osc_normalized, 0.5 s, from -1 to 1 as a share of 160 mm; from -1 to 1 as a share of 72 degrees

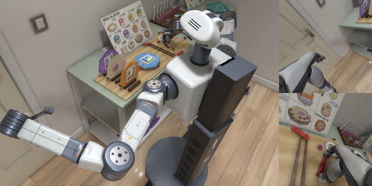R 631 -369 25, 0 0 -100, 96 -28 0, 59, tips 15 10 124, 24 83 125, 6 84 125, -10 40 66, -22 39 60. L 228 703 223, 0 0 -100, -100 0 0, 96, tips 15 12 123, 21 -106 124, 4 -106 125, -13 -107 122, -28 -104 102. Base. Camera -374 631 925, 55 -41 -72, -58 -81 1

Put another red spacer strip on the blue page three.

[0.000, 0.000, 0.000, 0.000, 0.000, 0.000, 0.11, 0.005, 0.077, -0.006, -0.005, -0.044, -0.005, 0.000, -0.027, -0.006, 0.000, 0.000, -0.019, 0.005, 0.006, -0.013, 0.000, 0.000, 0.000, 0.000, 0.000, 0.000, -1.00, 0.000, 0.000, 0.000, 0.000, 0.000, 0.000, 0.000, 0.000, 0.000, 0.000, 0.000, 0.000, 0.000, 0.000, 0.000, 0.000, 0.000, 0.000]
